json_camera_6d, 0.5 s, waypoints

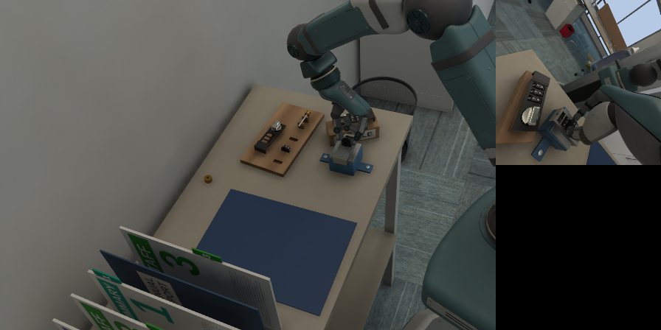R 220 -61 1269, -2 80 60, 89 30 -36, 6, tips 15 31 125, 15 62 126, 7 43 69. Base. Camera 1008, -16 -66 -74
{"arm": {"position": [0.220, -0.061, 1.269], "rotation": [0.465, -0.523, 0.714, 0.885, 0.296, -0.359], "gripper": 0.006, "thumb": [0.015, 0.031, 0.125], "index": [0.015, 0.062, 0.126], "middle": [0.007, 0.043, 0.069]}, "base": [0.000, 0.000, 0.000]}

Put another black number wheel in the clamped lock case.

{"arm": {"position": [0.222, -0.063, 1.272], "rotation": [0.472, -0.522, 0.711, 0.881, 0.302, -0.364], "gripper": 0.000, "thumb": [0.016, 0.035, 0.124], "index": [0.015, 0.059, 0.125], "middle": [0.007, 0.043, 0.069]}, "base": [0.000, 0.000, 0.000]}
